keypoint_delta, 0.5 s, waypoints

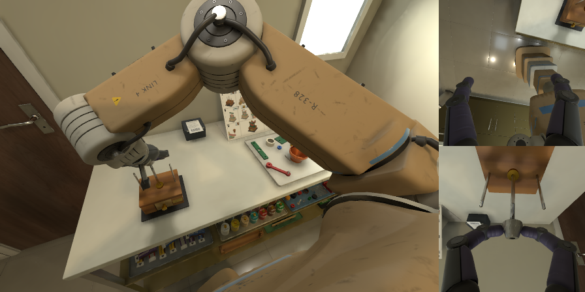R -226 374 347, -21 79 57, -94 0 -34, 25, tips 0 -20 130, 0 21 131. L -416 155 -16, 0 100 0, 81 0 58, 126, tips 0 75 146, 0 -74 147. Base. Head -36 42. Camera 592, 0 67 74, 100 0 0

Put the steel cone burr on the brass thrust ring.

R500576500486499495513499505t500508496i500488495 L500500500
